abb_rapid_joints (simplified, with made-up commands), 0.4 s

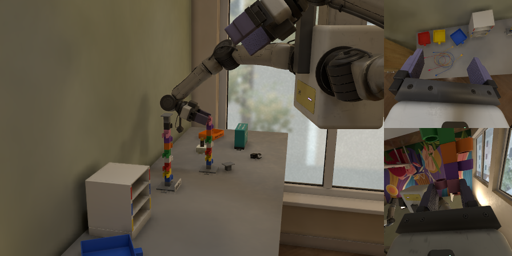R joints 93 53 -140 68 134 -115 -165, 376 -491 238, -91 23 -34, -24 -97 0, 47. L joints 69 107 -27 138 -77 67 11, 325 387 607, 76 -16 -63, -40 -88 -26, 94. Torso joints 437. Base. Camera 419 1217 643, 1 -97 -25, -100 -1 0
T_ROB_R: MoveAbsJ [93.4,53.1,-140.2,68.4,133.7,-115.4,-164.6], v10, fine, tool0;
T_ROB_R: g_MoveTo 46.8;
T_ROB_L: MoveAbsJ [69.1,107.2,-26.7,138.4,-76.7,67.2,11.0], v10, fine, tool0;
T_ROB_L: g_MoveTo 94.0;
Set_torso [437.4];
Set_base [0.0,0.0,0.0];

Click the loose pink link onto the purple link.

T_ROB_R: MoveAbsJ [92.1,54.9,-136.8,69.9,131.9,-114.4,-163.3], v40, fine, tool0;
T_ROB_R: g_MoveTo 39.0;
T_ROB_L: MoveAbsJ [69.2,107.3,-26.3,138.0,-76.2,67.7,10.6], v10, fine, tool0;
Set_torso [435.0];
Set_base [0.1,0.2,0.0];
